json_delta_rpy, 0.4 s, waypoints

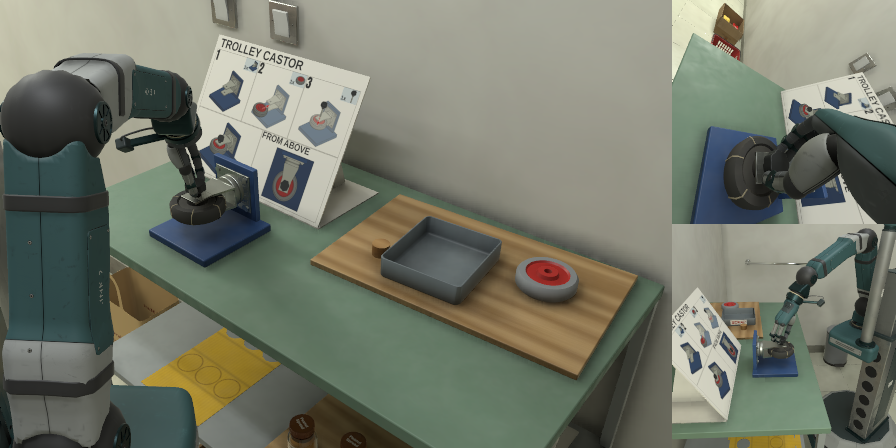R 65 579 979, 18 4 -98, -22 98 0, 29, tips 19 24 124, 20 68 125, 4 67 126. Base. Camera 357 -485 1550, -3 85 -52, 100 4 1

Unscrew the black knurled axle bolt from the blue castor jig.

{"arm": {"position": {"x": -0.6, "y": -0.1, "z": -1.2}, "rotation": {"roll": 0.3, "pitch": -1.8, "yaw": 2.4}, "grip": 0.32, "thumb": {"thumb_x": 1.7, "thumb_y": -2.5, "thumb_z": 0.0}, "index": {"index_x": -0.5, "index_y": 2.6, "index_z": -0.1}, "middle": {"middle_x": 0.0, "middle_y": 1.9, "middle_z": 0.2}}}
